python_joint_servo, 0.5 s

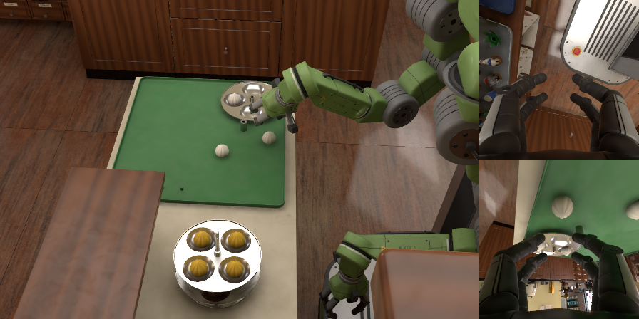R joints -26 -26 64 86 79 150 93, 454 -174 902, 31 -49 -81, 85 53 0, 41, tips 19 -29 146, 18 28 146, -18 28 147, -18 -29 147. L joints -4 -36 6 104 26 -88 50, 213 188 560, 0 0 -100, -94 -34 0, 39, tips 18 27 147, 18 -27 147, -18 -27 147, -18 27 147. Torso joints 643. Base. Camera 397 997 1889, 8 -70 -71, -99 -12 1
right.servo_j([-0.461, -0.458, 1.116, 1.499, 1.370, 2.626, 1.617])
right.gripper.move(0.041)
right.move_thumb(0.019, -0.029, 0.146)
right.move_index(0.018, 0.028, 0.146)
right.move_middle(-0.018, 0.028, 0.147)
right.move_ring(-0.018, -0.029, 0.147)
left.servo_j([-0.077, -0.625, 0.102, 1.818, 0.452, -1.541, 0.874])
left.gripper.move(0.039)
left.move_thumb(0.018, 0.027, 0.147)
left.move_index(0.018, -0.027, 0.147)
left.move_middle(-0.018, -0.027, 0.147)
left.move_ring(-0.018, 0.027, 0.147)
torso.move(0.643)
base.move(0.000, 0.000, 0.000)

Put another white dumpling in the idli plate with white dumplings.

right.servo_j([-0.498, -0.445, 1.112, 1.484, 1.362, 2.640, 1.625])
right.move_middle(-0.018, 0.029, 0.147)
left.servo_j([-0.076, -0.626, 0.103, 1.818, 0.452, -1.541, 0.873])
left.move_thumb(0.018, 0.028, 0.147)
left.move_index(0.018, -0.028, 0.147)
left.move_middle(-0.018, -0.028, 0.147)
left.move_ring(-0.018, 0.028, 0.147)
